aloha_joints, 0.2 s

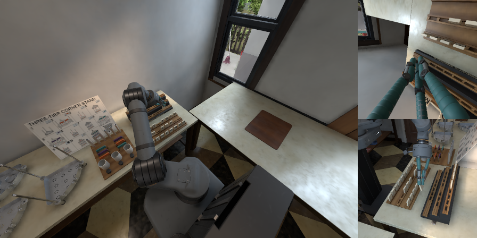R joints -41 64 59 67 -64 51 -57, 641 -268 151, 9 -62 -78, -80 42 -43, 10. Torso joints 774. Base. Camera -1 118 825, 49 -42 -76, -65 -76 0
[-0.717, 1.123, 1.032, 1.164, -1.121, 0.891, -0.993, 0.08, 0.774, 0.000, 0.000, 0.000]

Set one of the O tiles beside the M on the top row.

[-0.595, 0.953, 1.051, 1.045, -1.052, 0.941, -1.052, 0.06, 0.774, 0.000, 0.000, 0.000]
